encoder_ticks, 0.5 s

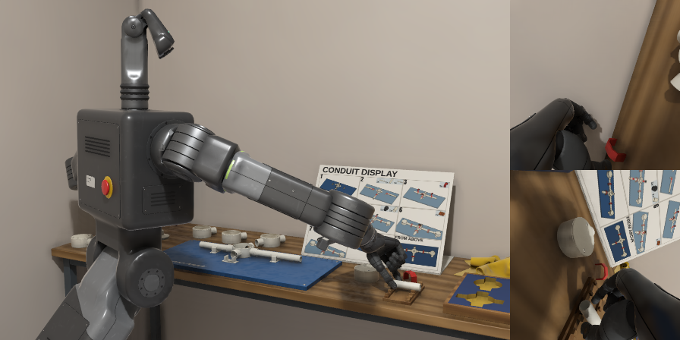R joints 59 48 -79 96 20 -60 29, 562 -289 33, 22 -50 -84, 91 42 -1, 18, tips 15 24 125, 15 70 126, 6 44 74, -10 40 66, -21 39 59. L joints 13 66 -12 72 42 -32 -5, 489 684 65, 16 50 -85, -98 1 -17, 33, tips 15 -14 125, 15 -80 125, 6 -43 74, -10 -40 66, -22 -39 59. Torso joints 297. Base. Camera -590 -1275 540, 58 80 -15, 81 -59 -1
2718,2598,1154,3140,2272,1369,2380,18,15,24,125,15,70,126,6,44,74,-10,40,66,-21,39,59,2193,2801,1916,2867,2523,1684,1991,33,15,-14,125,15,-80,125,6,-43,74,-10,-40,66,-22,-39,59,297,0,0,2048

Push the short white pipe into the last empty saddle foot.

2713,2597,1153,3131,2267,1378,2381,9,15,31,125,15,64,126,6,44,74,-10,40,66,-21,39,60,2190,2802,1917,2869,2524,1684,1993,33,15,-14,125,15,-80,125,6,-44,74,-10,-40,65,-21,-39,59,297,0,0,2048
